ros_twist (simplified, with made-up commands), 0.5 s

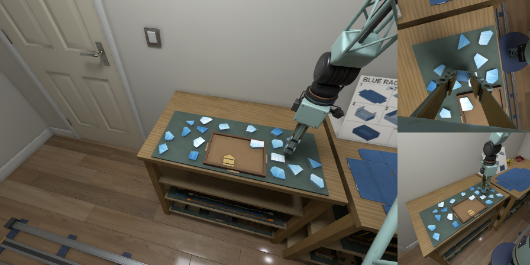R 615 -32 89, 0 -1 -100, -93 36 -1, 45. Camera 57 230 674, 66 17 -73, 25 -97 0

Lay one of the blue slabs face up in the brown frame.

twist: {linear: {x: -0.048, y: 0.149, z: 0.000}, angular: {x: -0.01, y: 0.00, z: -1.28}}
gripper: {position: 0.039}
